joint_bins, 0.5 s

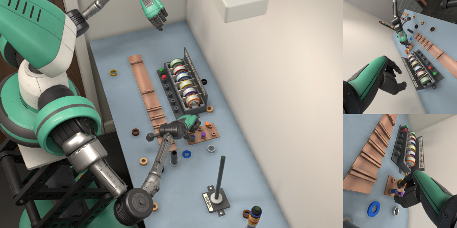R joints 31 62 -48 118 38 -42 -14, 490 -197 44, 42 -23 -88, 49 87 1, 11, tips 15 28 124, 16 66 125, 6 43 74, -10 40 66, -21 39 60. L joints 56 33 -15 96 80 -100 -70, 540 183 285, 40 -7 -91, 17 98 0, 16, tips 15 -25 124, 15 -68 126, 6 -44 74, -10 -40 66, -21 -39 60. Torso joints 243. Base. Camera -47 -1054 1540, 27 53 -80, 89 -46 0

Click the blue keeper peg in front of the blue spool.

125 125 126 123 123 132 128 30 128 128 128 128 128 128 128 128 128 128 128 128 128 128 128 128 128 128 128 128 128 128 41 128 128 128 128 128 128 128 128 128 128 128 128 128 128 128 128 128 128 128
